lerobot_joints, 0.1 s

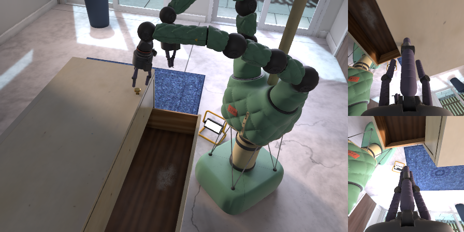R joints 11 -2 20 103 -16 60 -71, 420 -306 939, -3 11 -99, 93 -36 -7, 5. L joints -38 73 -2 32 -17 79 94, 634 -240 953, 14 -10 -98, 81 -57 17, 59. Torso joints 100. Camera 1100 679 1692, -43 -59 -68, -83 56 5
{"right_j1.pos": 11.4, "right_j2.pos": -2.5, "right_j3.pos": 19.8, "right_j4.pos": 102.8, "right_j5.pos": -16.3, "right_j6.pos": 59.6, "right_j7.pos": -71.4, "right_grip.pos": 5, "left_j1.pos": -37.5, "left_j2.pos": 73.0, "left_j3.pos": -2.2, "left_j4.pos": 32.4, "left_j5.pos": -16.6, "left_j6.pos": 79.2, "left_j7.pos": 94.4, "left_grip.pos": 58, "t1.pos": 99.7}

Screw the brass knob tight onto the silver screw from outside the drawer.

{"right_j1.pos": 11.4, "right_j2.pos": -2.5, "right_j3.pos": 19.8, "right_j4.pos": 102.9, "right_j5.pos": -16.3, "right_j6.pos": 59.6, "right_j7.pos": -71.4, "right_grip.pos": 0, "left_j1.pos": -37.5, "left_j2.pos": 72.6, "left_j3.pos": -2.0, "left_j4.pos": 32.7, "left_j5.pos": -16.6, "left_j6.pos": 79.0, "left_j7.pos": 94.4, "left_grip.pos": 58, "t1.pos": 99.7}
